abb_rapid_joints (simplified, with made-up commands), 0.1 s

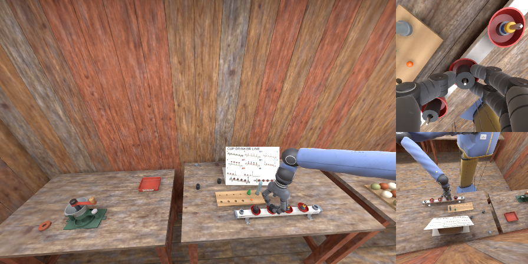R joints 96 81 -122 116 -67 -9 -84, 501 -571 100, -3 2 -100, -90 -44 2, 20, tips 0 -19 176, 15 22 178, -15 23 178. Torso joints 890. Base. Camera 142 -31 882, 85 -20 -50, -23 -97 -1
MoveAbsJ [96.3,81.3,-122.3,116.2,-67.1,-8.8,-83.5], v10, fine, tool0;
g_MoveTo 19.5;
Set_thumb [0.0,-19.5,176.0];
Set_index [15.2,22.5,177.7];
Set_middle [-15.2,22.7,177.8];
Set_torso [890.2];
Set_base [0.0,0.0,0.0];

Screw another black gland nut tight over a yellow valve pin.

MoveAbsJ [94.4,82.2,-120.1,116.1,-66.6,-8.9,-59.6], v100, fine, tool0;
g_MoveTo 4.8;
Set_thumb [0.0,-8.5,171.6];
Set_index [15.2,13.8,175.2];
Set_middle [-15.2,11.0,173.8];
